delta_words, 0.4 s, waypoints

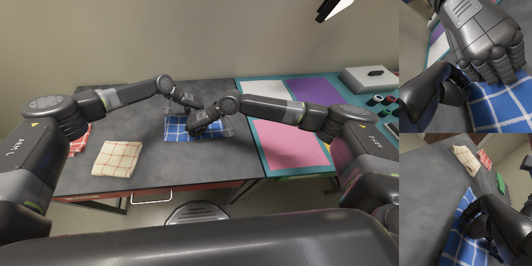R -15 546 351, -8 99 10, -99 -7 -10, 0, tips 16 43 122, 21 57 126, 4 57 125, -13 53 122, -28 54 109. L -21 546 450, 6 100 8, -99 7 -10, 0, tips 16 -44 121, 21 -59 125, 4 -58 125, -12 -55 122, -28 -57 109. Base. Head -5 56. Camera 1411, 0 84 55, 100 0 0

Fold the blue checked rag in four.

R up 33 near 1t500508497i499491496m501496498r501499500l500500500 L up 34 near 1t500494497i500508497m500503499r500501500l500501500 B500500500 E501500
